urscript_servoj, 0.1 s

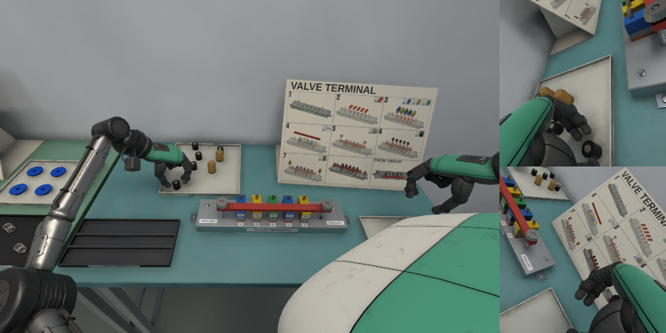R joints 97 80 -45 129 99 -83 21, 436 -226 159, 0 0 -100, 86 50 0, 37, tips 15 21 124, 23 73 125, 6 72 125, -10 40 66, -21 39 60. L joints 81 62 -47 79 102 -83 -48, 594 346 32, 0 0 -100, -49 87 0, 31, tips 15 -24 125, 24 -70 126, 6 -70 125, -9 -40 66, -21 -39 60. Torso joints 130. Base. Camera 121 160 535, 73 -3 -68, -1 -100 4
servoj([1.6849, 1.3996, -0.7859, 2.2525, 1.7217, -1.4561, 0.3658]) # right
rq_move(158) # right
set_thumb([0.015, 0.021, 0.124]) # right
set_index([0.023, 0.073, 0.125]) # right
set_middle([0.006, 0.072, 0.125]) # right
set_ring([-0.010, 0.040, 0.066]) # right
set_little([-0.021, 0.039, 0.060]) # right
servoj([1.4220, 1.0853, -0.8201, 1.3701, 1.7872, -1.4488, -0.8407]) # left
rq_move(171) # left
set_thumb([0.015, -0.024, 0.125]) # left
set_index([0.024, -0.070, 0.126]) # left
set_middle([0.006, -0.070, 0.125]) # left
set_ring([-0.009, -0.040, 0.066]) # left
set_little([-0.021, -0.039, 0.060]) # left
set_torso([0.130])
set_base([0.000, 0.000, 0.0000])

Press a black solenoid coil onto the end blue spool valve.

servoj([1.6848, 1.3985, -0.7864, 2.2530, 1.7206, -1.4561, 0.3669]) # right
set_middle([0.006, 0.073, 0.125]) # right
set_ring([-0.010, 0.040, 0.065]) # right
servoj([1.4069, 1.0871, -0.8203, 1.3716, 1.7873, -1.4352, -0.8485]) # left
set_index([0.024, -0.071, 0.125]) # left
set_middle([0.006, -0.071, 0.125]) # left
set_ring([-0.010, -0.040, 0.067]) # left
set_base([0.000, 0.000, 0.0003])
